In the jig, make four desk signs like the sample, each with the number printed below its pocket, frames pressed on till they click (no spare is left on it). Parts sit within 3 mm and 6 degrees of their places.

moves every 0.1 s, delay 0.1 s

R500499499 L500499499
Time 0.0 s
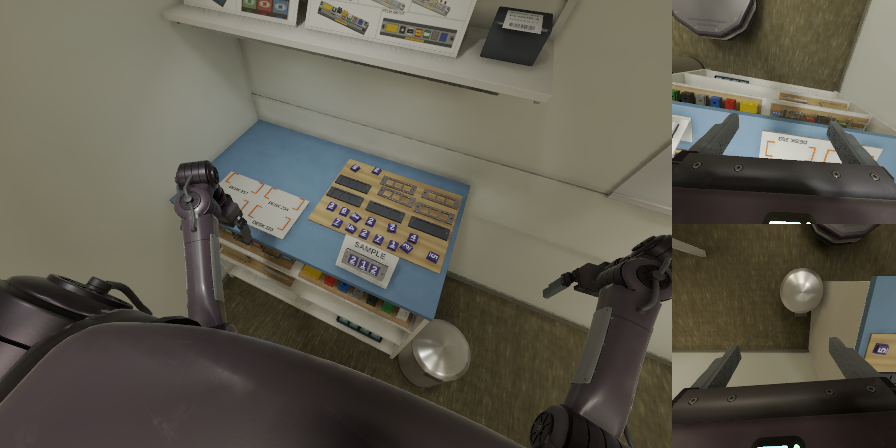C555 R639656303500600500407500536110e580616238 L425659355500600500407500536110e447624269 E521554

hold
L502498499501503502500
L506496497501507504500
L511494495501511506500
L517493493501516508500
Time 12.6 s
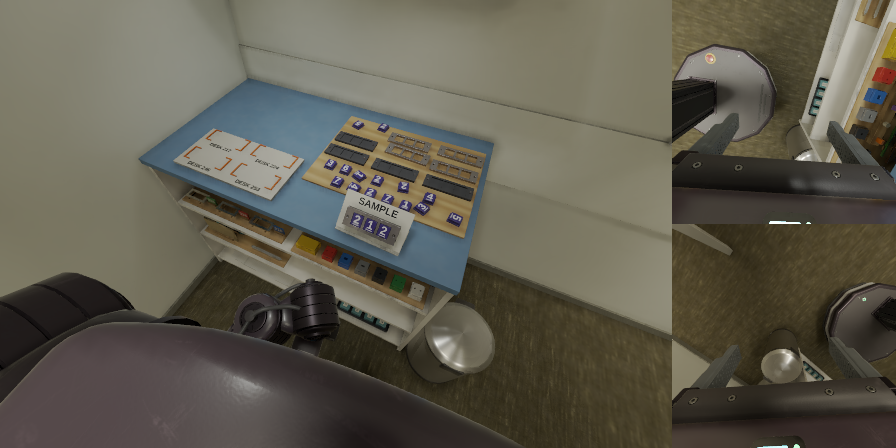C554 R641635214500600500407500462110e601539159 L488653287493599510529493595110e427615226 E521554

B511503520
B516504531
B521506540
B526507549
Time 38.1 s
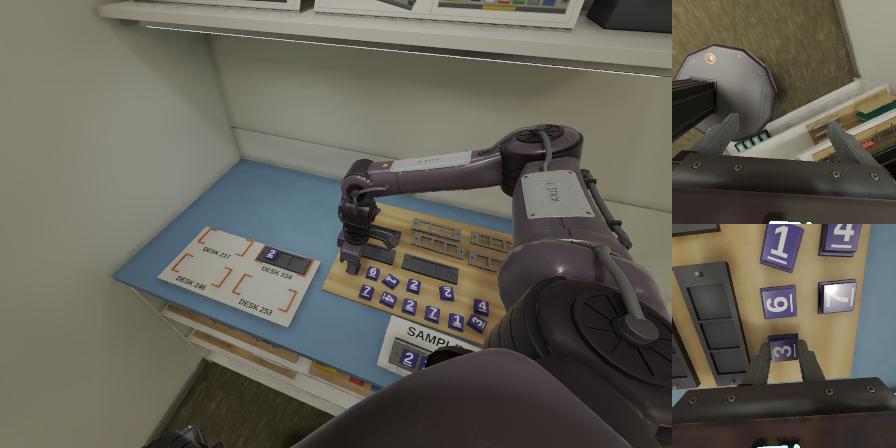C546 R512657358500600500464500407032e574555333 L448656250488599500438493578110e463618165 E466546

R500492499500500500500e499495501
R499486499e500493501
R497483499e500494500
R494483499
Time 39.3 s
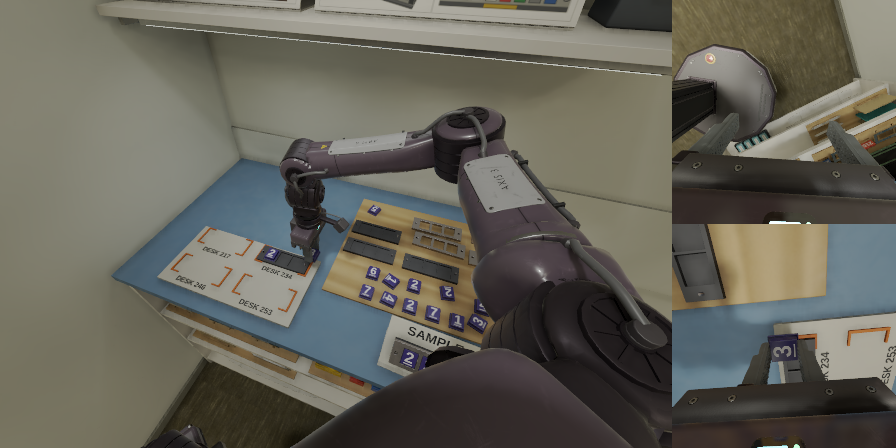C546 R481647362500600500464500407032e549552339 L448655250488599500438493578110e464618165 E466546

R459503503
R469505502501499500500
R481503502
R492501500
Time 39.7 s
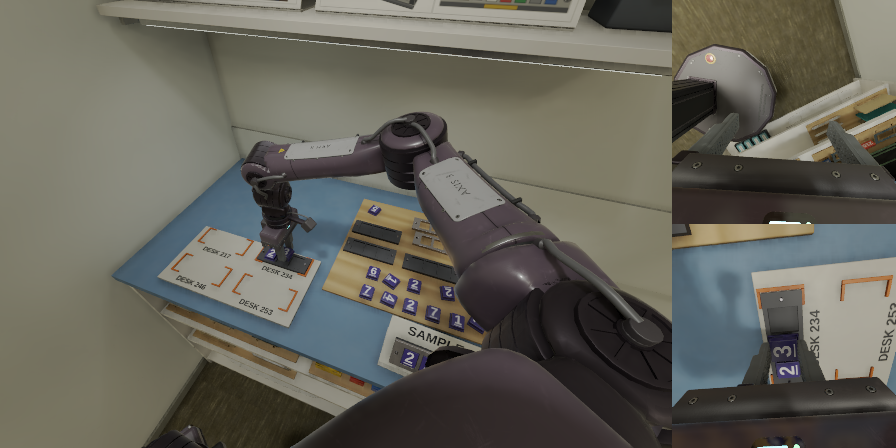C546 R464649364500600500465500406032e530553338 L448656250488599500437493578110e464618165 E466546

R498500500
hold
hold
hold
R501505498
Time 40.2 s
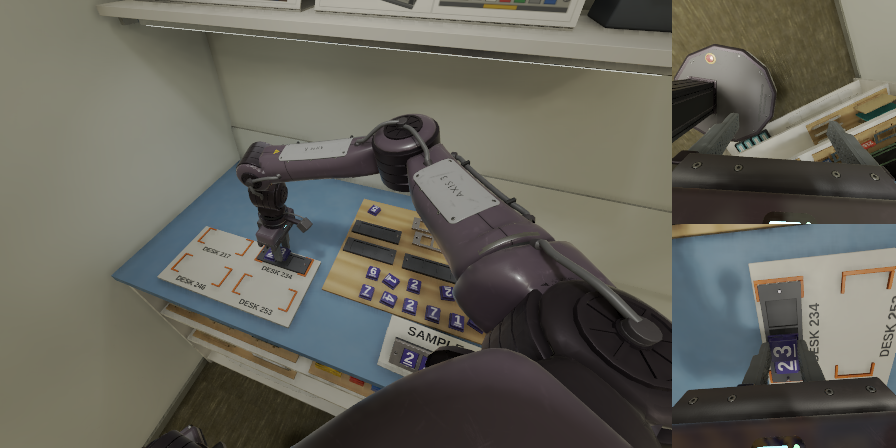C546 R463649364500600501465500406032e527554338 L448655250488599500438493578110e464618165 E466546

R501510498499501500500
R501509499
R500506500
R501505499
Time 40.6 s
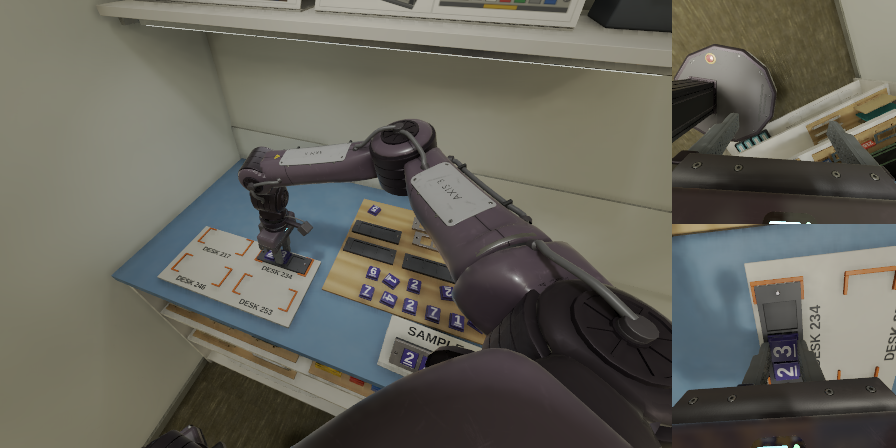C546 R463652364500600499464499407032e526556337 L448656250488599500437493578110e464618165 E466546

R501504499
R501503499
hold
hold
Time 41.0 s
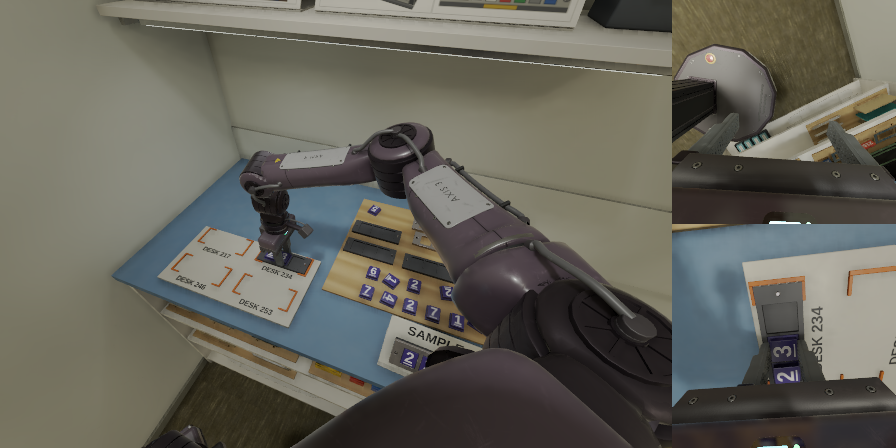C546 R463655364500600500464500407032e526557337 L448655250488599500437493578110e464618165 E466546

R500500499500500500510
R500500499500500500508
hold
hold
hold
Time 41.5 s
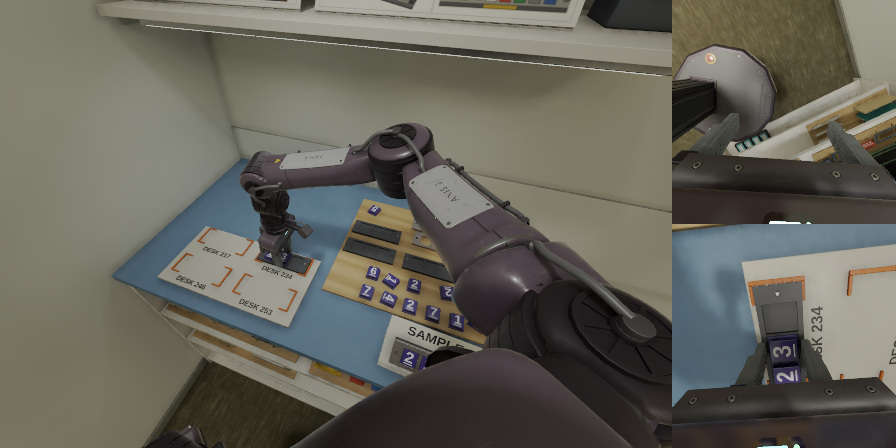C546 R463655364500600500464500407042e526557337 L448656250488599500437493578110e464618165 E466546

hold
R500496499
R500490499
R502486499
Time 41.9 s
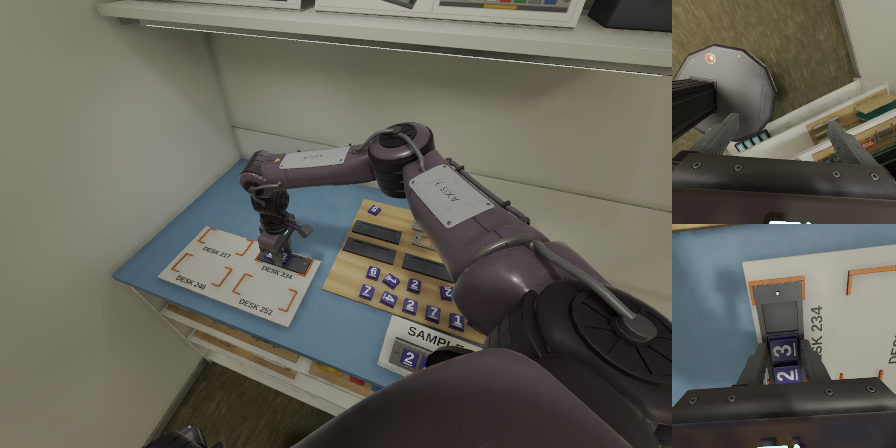C546 R463654364500600500464500407040e526557337 L448656250488599500437493578110e464618165 E466546

R505486498
R512488495
R522490493
R535493489
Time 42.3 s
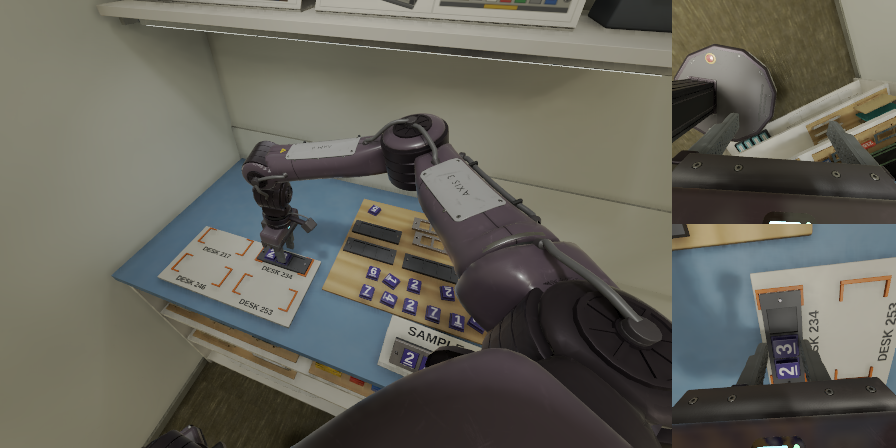C546 R467648363500600500464500407040e530554338 L448656250488599500437493578110e464618165 E466546

R547495486e548494503
R554497484e553494498
R556499483e553497494
R555499484e553499490
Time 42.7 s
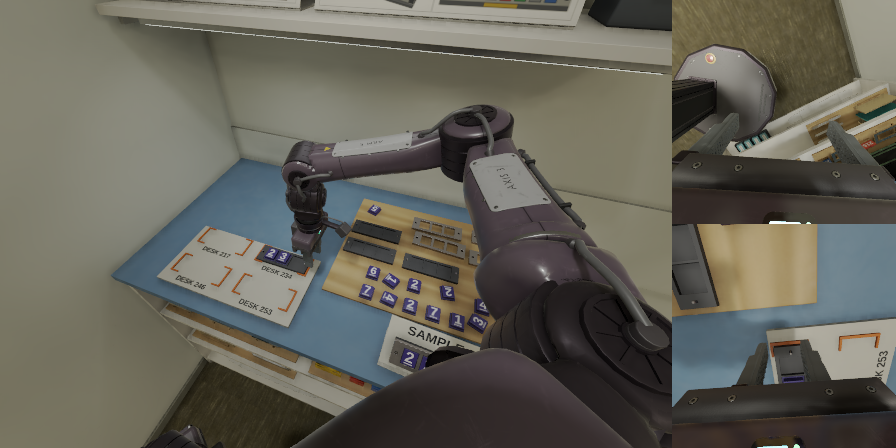C546 R488646357500600500464500407040e551551339 L448655250488599500438493578110e464617165 E466546

R555499484
R555500483
R555500483
R556499483
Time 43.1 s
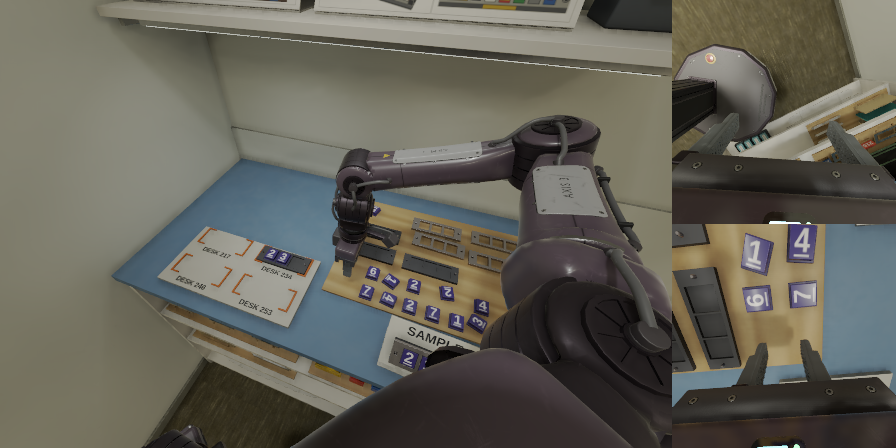C546 R512647350499600500464500407040e575552332 L448656250488599500438493578110e463618165 E466546

R556499483500501500500
R555499483
R555499483
R555499483500500499500
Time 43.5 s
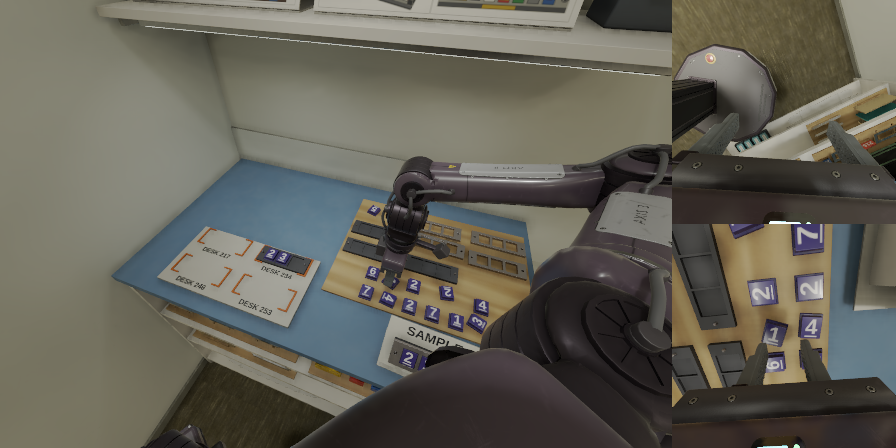C546 R537647343499600500463500407040e598554316 L447656250488599500438493578110e463618165 E466546

R555500483e532507448
R555500483e528502447
R554500483e521488450 Le500501500
R555500483e515480453
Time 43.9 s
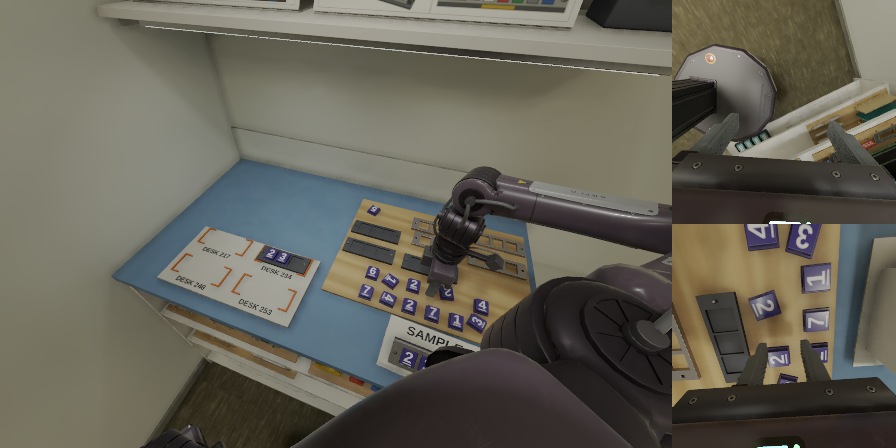C546 R562647336499600500463500407040e612555293 L447656251488599500438493578110e463618166 E466546

R554500484500501499500
R549501486
R540503488499500499500
R527503492
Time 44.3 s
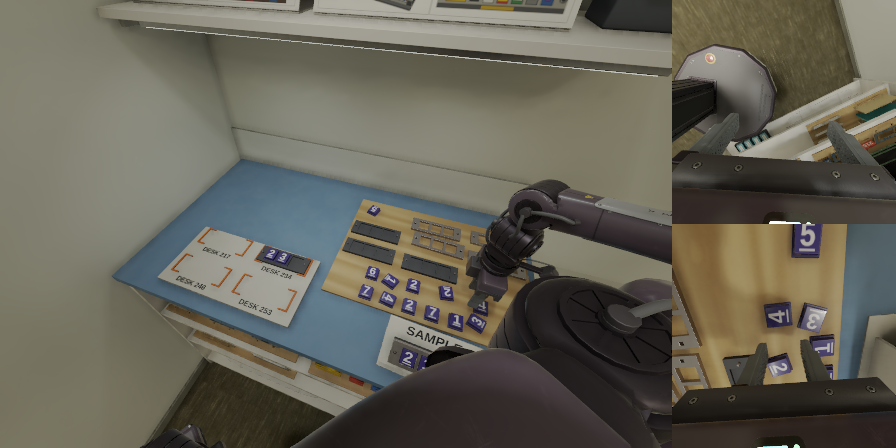C546 R584648330500600500463500407040e617549274 L447656251488599500437493578110e463618166 E466546

R514502495500500498500
R505500498
R501499499
hold
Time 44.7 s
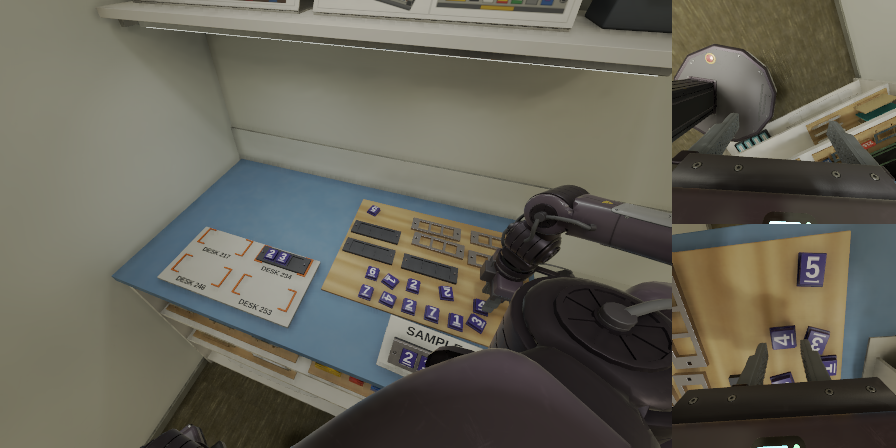C546 R590649328502600499463500407040e618547270 L447656251488599500437493578110e463618166 E466546

hold
hold
hold
R498500499
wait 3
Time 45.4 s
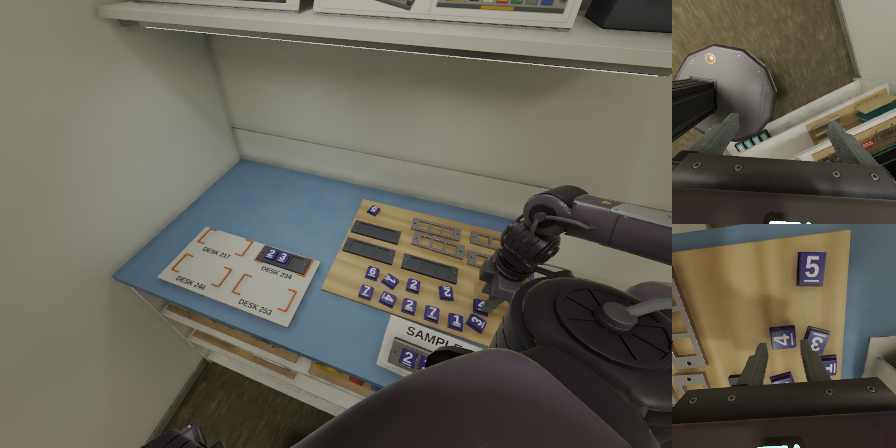C546 R590649328502600499463500407040e618547270 L447656251488599500438493578110e463618166 E466546

R500506500
R500513500500499500500
R501515499
R501513499
